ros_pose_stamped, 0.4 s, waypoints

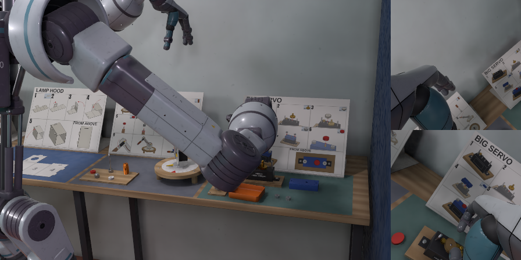R 680 -392 89, -1 0 -100, 98 22 -1, 21, tips 24 30 133, 26 87 135, 9 54 93. L 636 -94 513, 0 0 -100, -100 0 0, 119, tips 21 14 152, 30 -130 154, 6 -130 154. Base. Camera -727 -1016 704, 80 51 -31, 52 -85 -5
right_pose: {position: {x: 0.6804, y: -0.3915, z: 0.0894}, orientation: {x: -0.624, y: -0.782, z: 0.000, w: 0.004}}
right_gripper: {position: 0.0205}
right_thumb: {thumb_x: 0.0240, thumb_y: 0.0297, thumb_z: 0.1328}
right_index: {index_x: 0.0255, index_y: 0.0869, index_z: 0.1347}
right_middle: {middle_x: 0.0087, middle_y: 0.0543, middle_z: 0.0926}
left_pose: {position: {x: 0.6361, y: -0.0944, z: 0.5130}, orientation: {x: -0.707, y: 0.708, z: 0.000, w: 0.000}}
left_gripper: {position: 0.1190}
left_thumb: {thumb_x: 0.0214, thumb_y: 0.0135, thumb_z: 0.1519}
left_index: {index_x: 0.0299, index_y: -0.1296, index_z: 0.1536}
left_middle: {middle_x: 0.0058, middle_y: -0.1302, middle_z: 0.1545}
base: {forward: 0.0000, left: 0.0000, turn_left: 0.000}

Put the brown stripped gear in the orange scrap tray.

right_pose: {position: {x: 0.6803, y: -0.3909, z: 0.0642}, orientation: {x: -0.624, y: -0.782, z: 0.000, w: 0.003}}
right_gripper: {position: 0.0209}
right_thumb: {thumb_x: 0.0241, thumb_y: 0.0291, thumb_z: 0.1328}
right_index: {index_x: 0.0255, index_y: 0.0871, index_z: 0.1348}
right_middle: {middle_x: 0.0087, middle_y: 0.0543, middle_z: 0.0927}
left_pose: {position: {x: 0.6364, y: -0.0944, z: 0.5129}, orientation: {x: -0.707, y: 0.708, z: 0.001, w: 0.000}}
base: {forward: 0.0000, left: -0.0001, turn_left: 0.000}
